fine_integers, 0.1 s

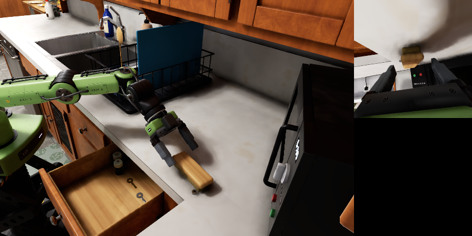R 716 -130 960, 62 -51 -60, 64 77 0, 89. Camera 714 -672 1438, -3 84 -55, 100 6 3
71580,-12973,96011,7602,21053,-3799,8919

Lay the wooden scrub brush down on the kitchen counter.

71718,-12881,94690,7607,21054,-3796,8919
